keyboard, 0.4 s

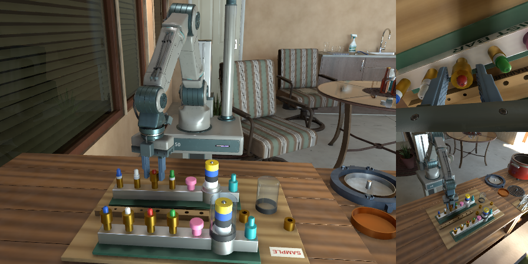R -125 412 758, 0 100 -1, 95 0 -32, 36. Base. Camera 1308, 0 34 94, 100 0 0

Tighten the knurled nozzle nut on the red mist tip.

> q47
